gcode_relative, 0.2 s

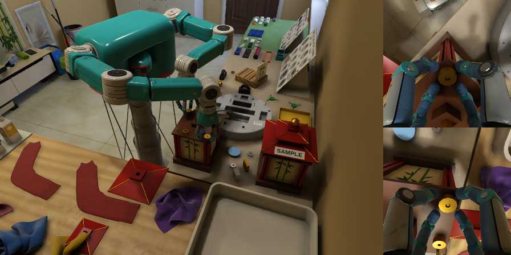R 551 -116 196, 1 -1 -100, -31 -95 0, 37, tips 0 -25 123, 25 0 123, 0 25 123, -24 0 123. L 388 -34 196, 1 0 -100, -33 94 0, 36, tips 0 25 123, 24 0 123, 0 -25 123, -24 0 123. Base. Camera 967 -697 872, -49 57 -66, 78 63 -2

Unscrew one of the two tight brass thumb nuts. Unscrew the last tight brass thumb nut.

T1 G91 G1 X0.0 Y0.0 Z0.0 A0.0 B0.0 C0.0 S36.9
T2 G91 G1 X0.4 Y0.5 Z-1.3 A0.0 B0.0 C0.0 S36.2
